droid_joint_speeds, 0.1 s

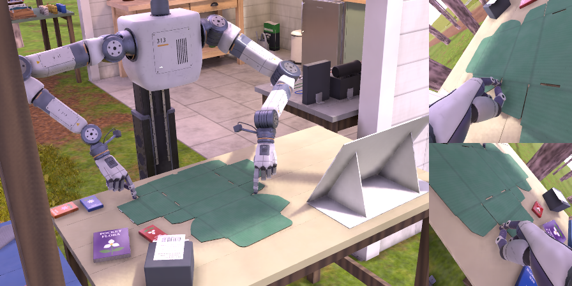R joints 10 89 -65 125 14 -26 61, 316 -348 15, -9 -3 -100, 93 35 -10, 0, tips 33 78 95, 29 110 122, 5 40 64, -10 37 59, -22 37 55. L joints 51 36 -77 91 48 -48 19, 550 96 12, -5 4 -100, -76 64 7, 0, tips 33 -78 94, 30 -112 121, 6 -40 64, -10 -37 59, -22 -37 54. Torso joints 760. Base. Camera 1864 -862 880, -79 47 -40, 53 85 -5

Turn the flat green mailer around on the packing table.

[0.15, 0.30, 0.27, 0.35, 0.79, -0.08, -0.60, 1.00, 0.000, 0.000, 0.000, 0.000, 0.000, 0.000, 0.000, 0.000, 0.000, 0.000, 0.000, 0.000, 0.000, 0.000, 0.000, 0.17, 0.23, 0.11, 0.36, 0.24, -0.19, -0.10, 1.00, 0.000, 0.000, 0.000, 0.000, 0.000, 0.000, 0.000, 0.000, 0.000, 0.000, 0.000, 0.000, 0.000, 0.000, 0.000, -0.001, 0.000, 0.000, 0.00]
